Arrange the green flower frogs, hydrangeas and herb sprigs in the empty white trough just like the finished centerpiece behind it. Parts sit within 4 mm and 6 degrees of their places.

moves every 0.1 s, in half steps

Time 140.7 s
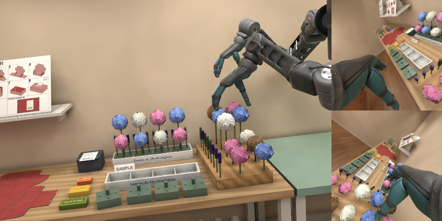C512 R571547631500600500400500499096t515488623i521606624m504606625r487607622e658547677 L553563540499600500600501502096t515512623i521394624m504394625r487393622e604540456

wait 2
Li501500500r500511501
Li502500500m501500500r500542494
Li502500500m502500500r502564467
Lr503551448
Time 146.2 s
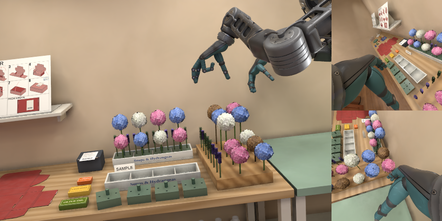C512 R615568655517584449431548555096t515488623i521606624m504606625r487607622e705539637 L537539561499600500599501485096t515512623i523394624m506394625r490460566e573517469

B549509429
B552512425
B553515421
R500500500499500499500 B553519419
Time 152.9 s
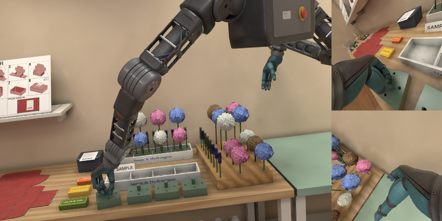C512 R625568659480584449482548586096t515488623i521606624m504606625r487607622e683539586 L425640557500600501589500455012t515471625i524444626m506444625r490460566e478527491

Li500506500m500505500
Lt500494499i499503499m500501499r500500499
Lt501488497i498505497m500502498r500500497
Lt501482494i498507496m500504496
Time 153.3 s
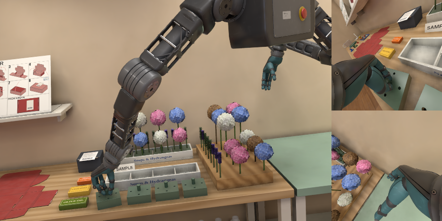C512 R625568659480584449482548586096t515488623i521606624m504606625r487607622e683539586 L425641557500600501589500455008t515470624i523448626m506447625r490460565e478527491

L502500498t502483495m500505497r500500497
L502476498t502484495i498509497m500506497r500500497
L502450500
L497434505m499507497r500500497
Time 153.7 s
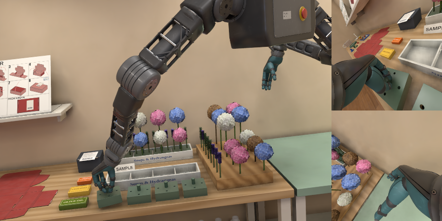C512 R625568659481584449482548586096t515488623i521606624m504606625r487607622e683540586 L426636556500600500589500455005t515467624i524447626m507447624r490460562e477524488

L497434514500502500500
L502450529500506500500r500499497
L508468544500508500500
L513484570500512500500
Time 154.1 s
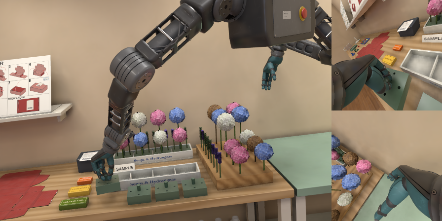C512 R625568659480584449482548586096t515488623i521606624m504606625r487607622e683539586 L427626562500600500588500452005t515468624i524447626m506448624r490459558e474519486

L519494591500516498500r500499498
L520496606500518500500e493522566
L520496606500518500500e494520570
L517494591502514500500i498510496r500499499e498516561
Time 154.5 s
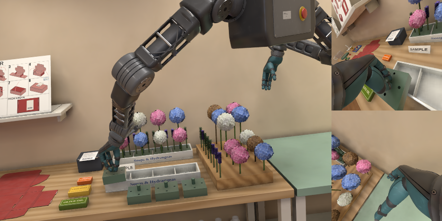C512 R625568659481584449482548586096t515488623i521606624m504606625r487607622e683539586 L431626583500600500581500441005t515468624i524447626m506448624r490458556e473523498

L515496568502510500500e501514545
L507496536500506500500e499506526
L502496513
hold
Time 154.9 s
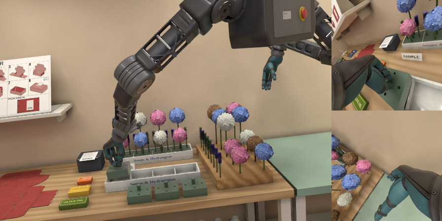C512 R625568659481584449482548586096t515488623i521606624m504606625r487607622e683540586 L433626592500600500578500437004t515467624i525448626m506448624r490457556e473525505

hold
L500504500505496505500
L500508498508492510500
L503510496506494509500
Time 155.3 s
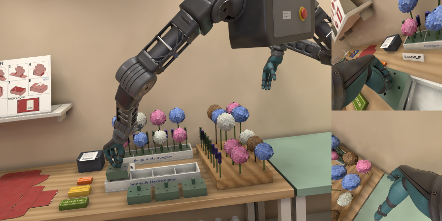C512 R625568659480584449482548586096t515488623i521606624m504606625r487607622e683540586 L433626592498600503579503439004t515467624i525448626m506448624r490457556e475527504

L498506500
L496506501
L500506502
L502504502
